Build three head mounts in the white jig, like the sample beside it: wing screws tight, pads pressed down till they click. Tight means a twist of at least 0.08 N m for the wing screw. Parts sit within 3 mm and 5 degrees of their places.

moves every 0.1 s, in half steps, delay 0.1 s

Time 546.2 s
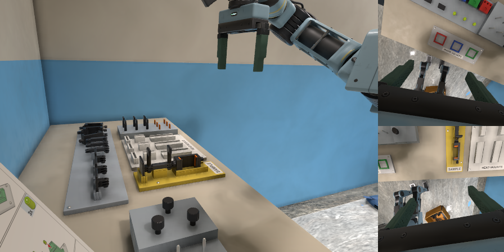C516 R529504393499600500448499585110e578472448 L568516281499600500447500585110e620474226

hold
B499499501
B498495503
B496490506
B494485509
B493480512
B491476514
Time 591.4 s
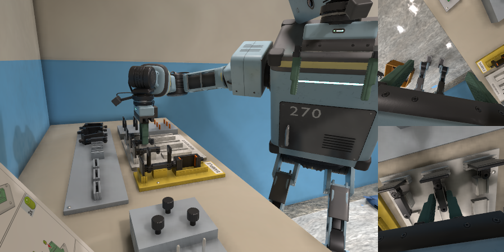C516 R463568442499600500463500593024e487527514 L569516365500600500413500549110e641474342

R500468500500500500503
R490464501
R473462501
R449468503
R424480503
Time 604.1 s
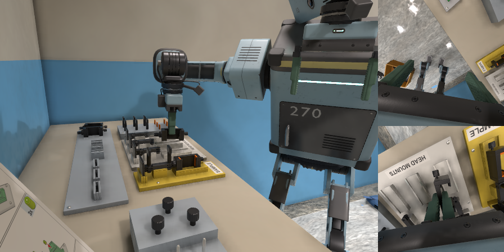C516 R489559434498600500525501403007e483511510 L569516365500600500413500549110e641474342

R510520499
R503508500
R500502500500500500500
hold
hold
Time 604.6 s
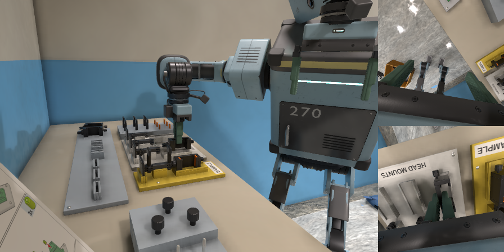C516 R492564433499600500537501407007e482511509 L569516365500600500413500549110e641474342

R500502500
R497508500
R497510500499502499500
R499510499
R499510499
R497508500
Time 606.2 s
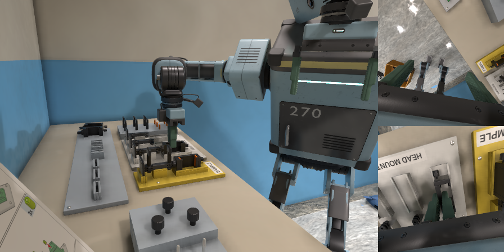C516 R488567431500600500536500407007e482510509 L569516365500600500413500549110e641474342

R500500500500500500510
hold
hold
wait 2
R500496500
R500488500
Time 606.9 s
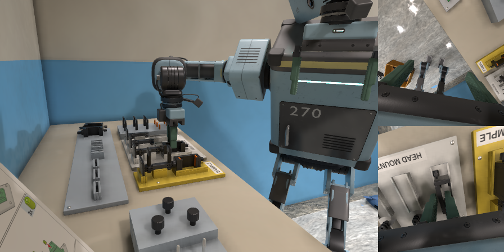C516 R488567431500600500536500407017e482510509 L569516365500600500413500549110e641474342

R500476500
R500466500500500500503
R486466509500516500500
R463470520500538500500
R439478533501564499500
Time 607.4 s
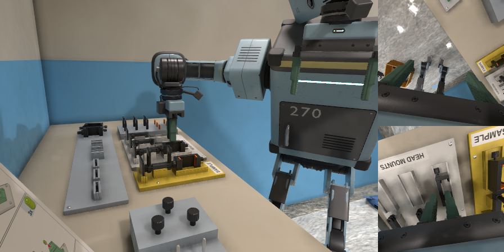C516 R486561432500600500532500405017e482511509 L569516365499600500413500549110e641474342

R419484544501586499500e516524532
R410490551500598500500
R408492553501600501500
R407494551501602501500
R408498553501602501500
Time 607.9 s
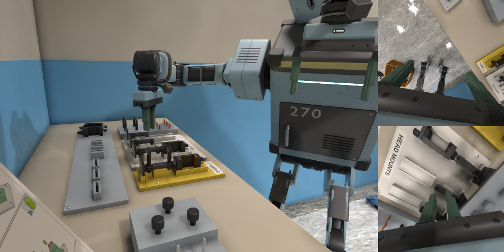C516 R465556444500600499454499411020e487517517 L569516365499600500413500549110e641474342

R407500554501600501500
R405500553501600501500
R405502553501602501500
R407502551501602501500
R407504551500600503500
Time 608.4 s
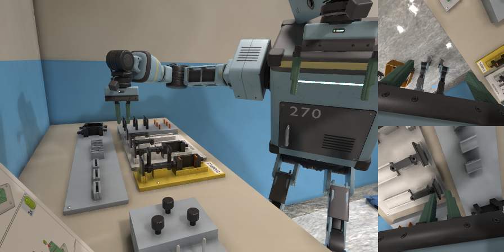C516 R440556458500600500401500488020e487519518 L569516365499600500413500549110e641474342

R407506551500600503500
R405510553501600501500
R407512551501600501500
R418518545500588503500
R435522534500568503500
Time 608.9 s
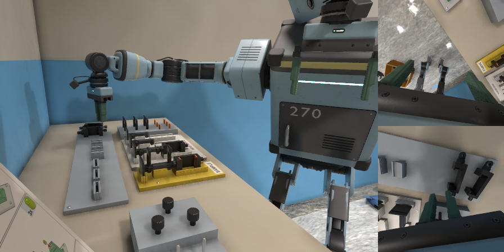C516 R414558473500600500434500575020e482511510 L569516365499600500413500549110e641474342

R459520521501542501500
R482514507
hold
hold
hold
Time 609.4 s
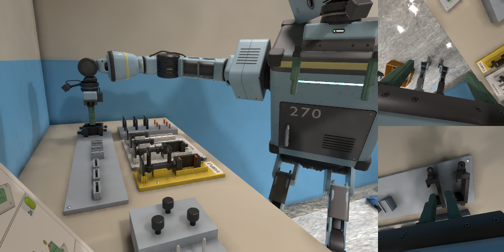C516 R405562478499600500463500593020e479506502 L569516365499600500413500549110e641474342

hold
hold
R500502497
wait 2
R499508499
R497516500
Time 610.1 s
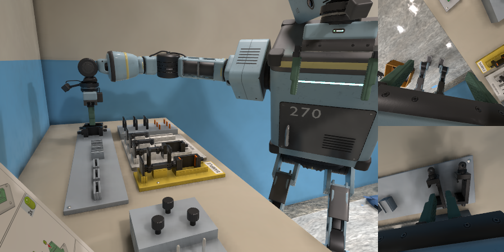C516 R405562477499600500463500593020e479506502 L569516365500600500413500549110e641474342

R499524501500502500500
R500528500
R500524500
R500516500
hold
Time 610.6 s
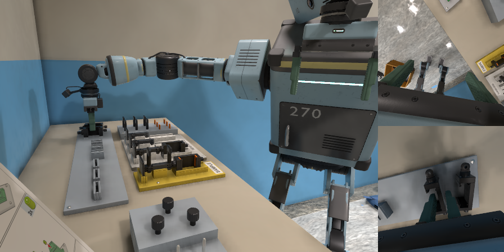C516 R405569477499600500464500593020e479506501 L569516365500600500413500549110e641474342

R500502500
R500500500500500500480
hold
hold
hold
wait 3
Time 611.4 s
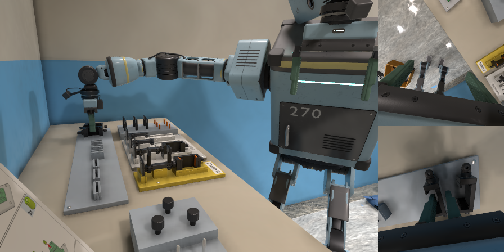C516 R405569477499600500463500593011e479506501 L569516365500600500413500549110e641474342

hold
hold
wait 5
R500494500
R501486501
R511470497
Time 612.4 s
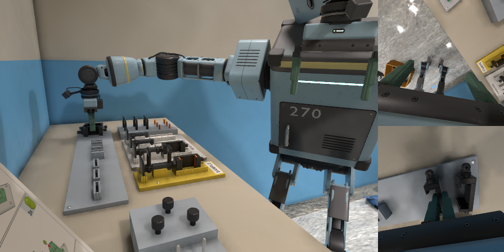C516 R405568477499600500463500593007e479506501 L569516365500600500413500549110e641474342

R527456490
R552450481
R575452476
R588460472
R593470471
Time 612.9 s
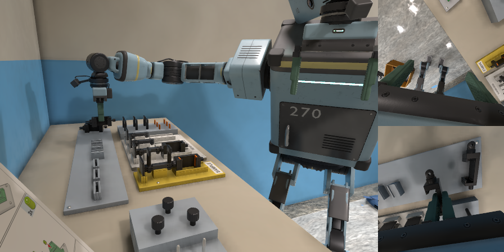C516 R418557473498600500464500593007e483513512 L569516365500600500413500549110e641474342

R595478470
R596484469e524536527
R599490469e523520528
R600494470500498500500e521504530
R600498470e520498528
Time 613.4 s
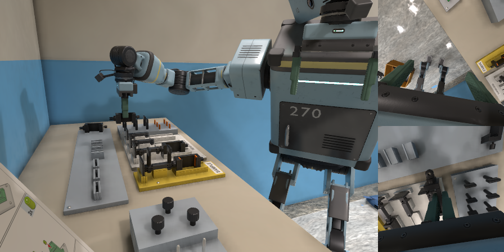C516 R444552465498600500464499593007e490525521 L569516365500600500413500549110e641474342

R600500470500500497500e514492520
R599508469e513498518
R599516469e510502513
R599524469
R593534471
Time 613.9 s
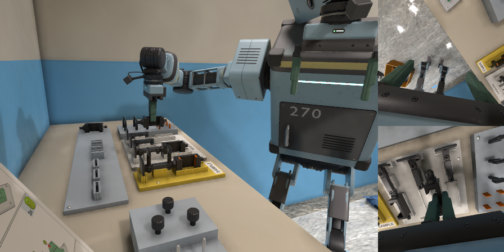C516 R471553457497600500463499593007e495525527 L569516365500600500413500549110e641474342

R571546477
R548552486
R524538493
R508518497
R503506500
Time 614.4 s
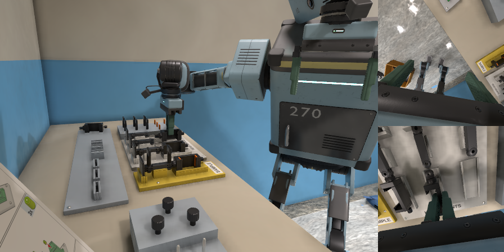C516 R484564453498600500463499593007e496526528 L569516365500600500413500549110e641474342

hold
hold
R500502500
R499506499
R500508500
R500510500
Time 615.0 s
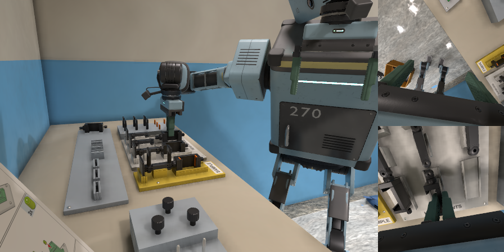C516 R484565453498600500463499593007e496526528 L569516365500600500413500549110e641474342

R499512499
R497510500
R496504499
R494502497
R492500497
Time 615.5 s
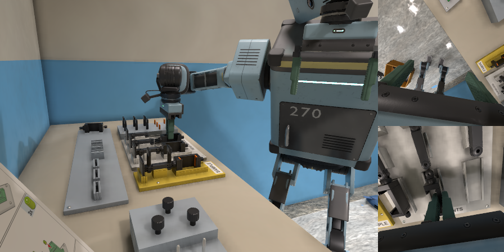C516 R484567452498600500463499593007e496526528 L569516365499600500413500549110e641474342

R489500497
R487500496
R490500496
R490500496
R492502497
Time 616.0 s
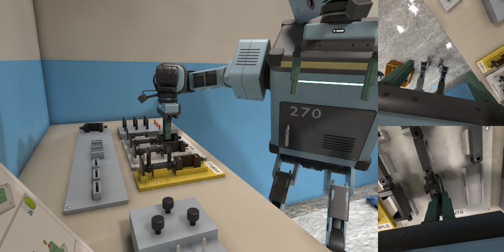C516 R481567451498600500463499593007e495525527 L569516365499600500413500549110e641474342

hold
hold
R497500500500500500510
hold
R500500500
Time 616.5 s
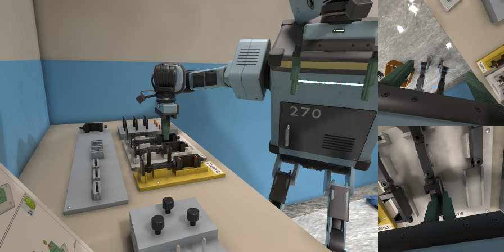C516 R480567451499600500463499593017e494525526 L569516365500600500413500549110e641474342

hold
hold
R500494500
R500486500
R500474500
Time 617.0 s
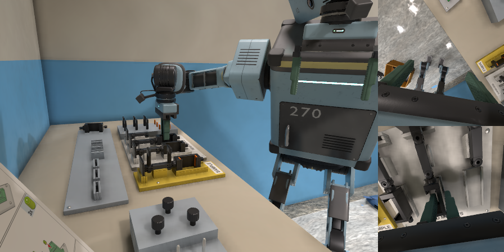C516 R480567451499600500463499593017e494525526 L569516365500600500413500549110e641474342

R497464500500500500503
R483464509
R463472520500502500500
R438480531500504500500
R419484541500504500500e506500506
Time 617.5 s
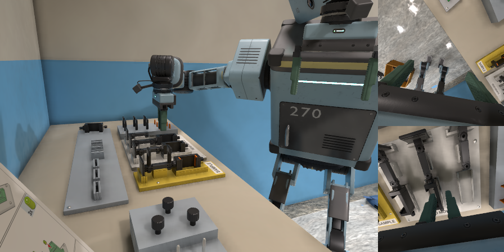C516 R476559453499600500464499593020e494525526 L569516365499600500413500549110e641474342

R412490545500506500500e504494507
R411494547501506501500e499496499
R410496545501506501500e496498496
R410496545e490492490
R410498545501504501500e487488487
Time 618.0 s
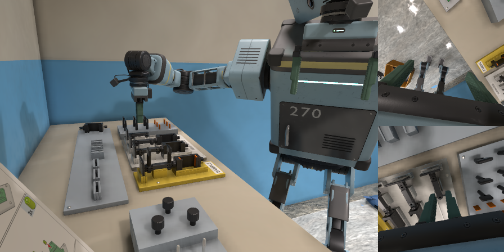C516 R453556465499600500468500595020e494525526 L569516365499600500413500549110e641474342

R410500545500506503500e483482483
R408502547500506503500e482478482
R408504547501506501500e479474476
R410506545501506501500e473472468
R408506544500506503500e469464460
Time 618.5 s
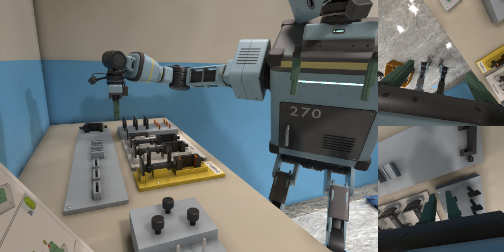C516 R426556479500600500474500597020e488518520 L569516365499600500413500549110e641474342

R415510543501504501500
R424512537501504501500
R432516534501504501500
R442520530
R456520521500502503500
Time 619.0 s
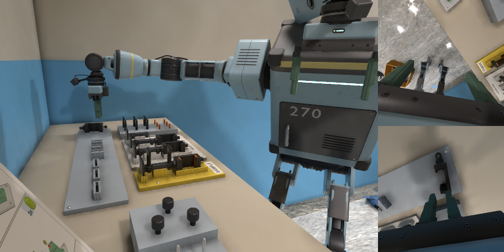C516 R406558489500600499478501597020e481509508 L569516365499600500413500549110e641474342

R476516510
R492510503
R499504501501500501500
hold
hold
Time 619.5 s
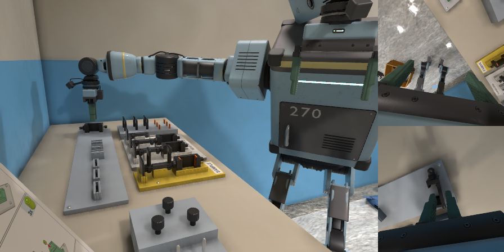C516 R401562492499600500479500598020e478506499 L569516365500600500413500549110e641474342

R499508499
R500518497
R499526499
R500530500
R500524500
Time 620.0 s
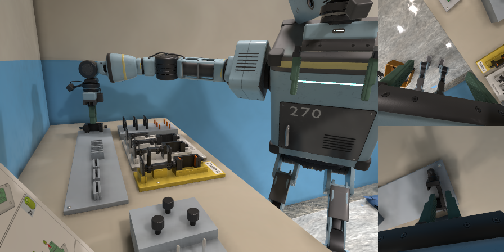C516 R401566491499600500479500598020e478507499 L569516365499600500413500549110e641474342

R500516500
hold
hold
R500500500500500500480
R500500500
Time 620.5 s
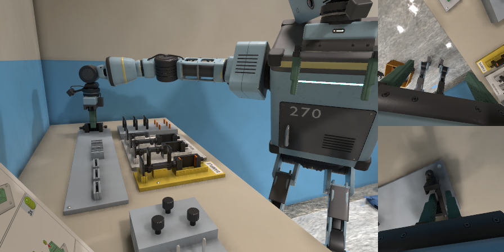C516 R400569491499600500479500598020e478508498 L569516365500600500413500549110e641474342

hold
hold
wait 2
R500494500
R501486499
R508464497
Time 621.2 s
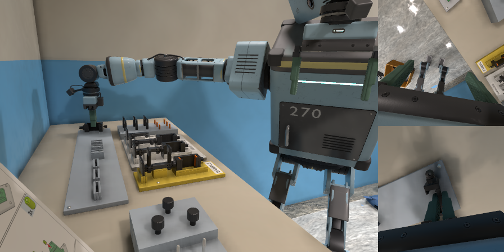C516 R400569491499600500479500598007e478508498 L569516365500600500413500549110e641474342

R520444494
R540442489500498500500
R555450484500496500500
R568458483500496500500
R582468480500494497500e533544555
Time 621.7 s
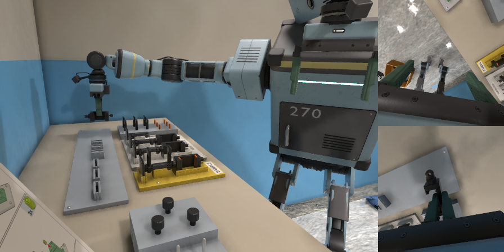C516 R410555489498600500477500597007e483511511 L569516365500600500413500549110e641474342

R595478476500494497500e538546552
R603488476501494499500e540548548
R606496473499494499500e541536547
R609504473500492497500e543516548
R609508473500492497500e543500548
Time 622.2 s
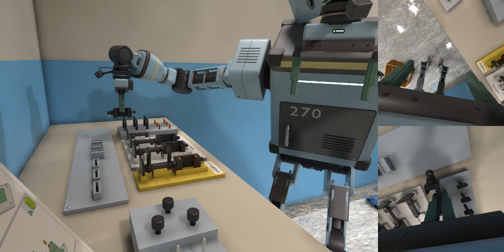C516 R437551482497600500472499596007e494524526 L569516365500600500413500549110e641474342

R609514473500494497500e543484548
R609520473500494497500e541478544
R609526473499492496500e538484535
R603530473499492496500e533498527
R585538477e526504520
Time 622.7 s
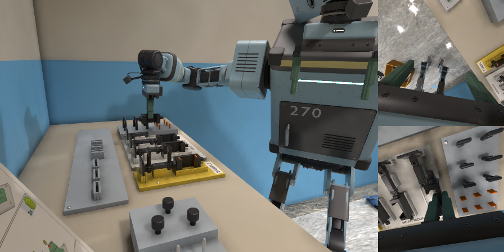C516 R465555475497600500465499594007e505522538 L569516365499600500413500549110e641474342

R564540484500496497500e518504513
R535532493
R513522499
R501514499
R500510500
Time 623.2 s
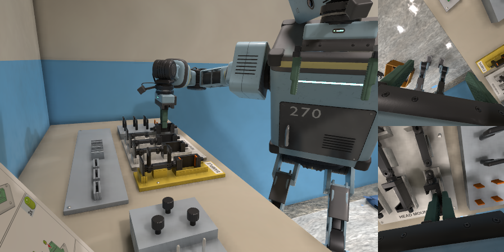C516 R477564472498600500463499593007e510523541 L569516365500600500413500549110e641474342

hold
R500502500
hold
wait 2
R500504500
R500510500500500497500
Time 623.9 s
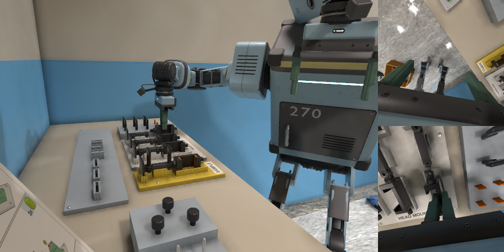C516 R477565472498600500463499593007e510523541 L569516365500600500413500549110e641474342

R500512500
R497510500
R496506499
R496504499
R494502497
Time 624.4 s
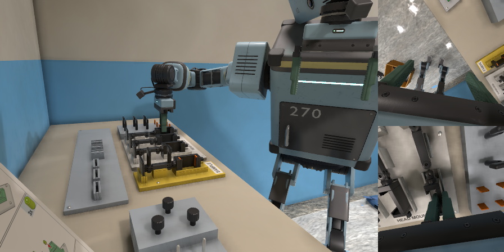C516 R476567472499600500463500593007e510523541 L569516365500600500413500549110e641474342

R492500497
R490500496
R489500494
R487500496
R489500497
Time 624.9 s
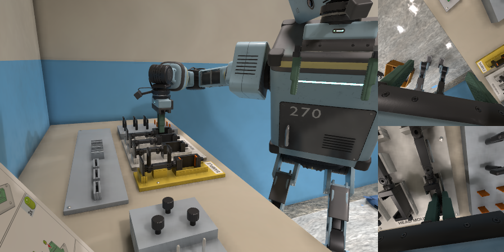C516 R474567471499600500463500593007e508523540 L569516365499600500413500549110e641474342

R493500499
hold
hold
R500500500500500500510
hold
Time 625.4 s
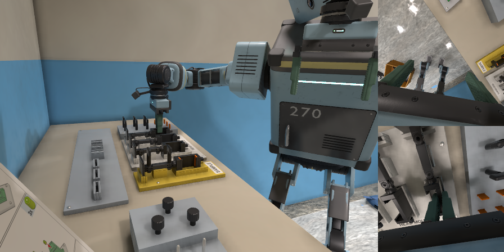C516 R472567470499600500463500593007e507522539 L569516365499600500413500549110e641474342

hold
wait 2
R500496500
R500488500
R500478500
R500468500500500500521
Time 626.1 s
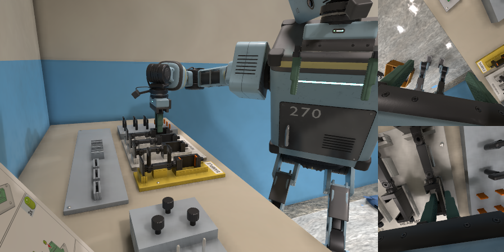C516 R472566470499600500463500593017e507522539 L569516365500600500413500549110e641474342

R489464503
R475468509
R455472517
R432474526
R419480530e482484487
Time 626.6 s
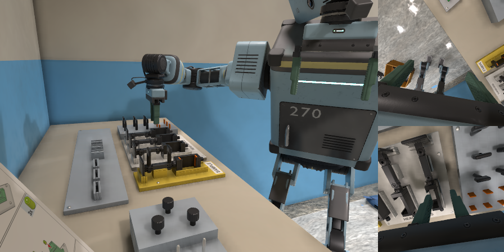C516 R467557472499600500463500593038e505522538 L569516365499600500413500549110e641474342

R417484530501500501500
R417488530
R417494530
R428504527
R446512520
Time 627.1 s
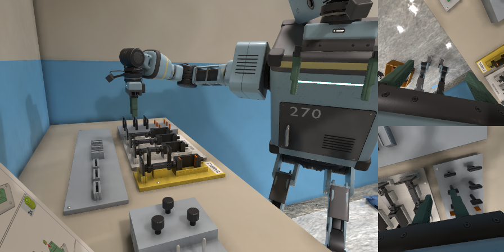C516 R442553481500600500463500593038e498518531 L569516365499600500413500549110e641474342

R468514513
R487512504
R499508501
hold
hold
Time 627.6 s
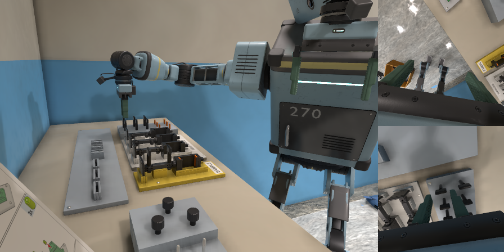C516 R436556483499600500463500593038e497518530 L569516365499600500413500549110e641474342

R500502500
R499510499
R500520497
R500526497499500499500
R500528500
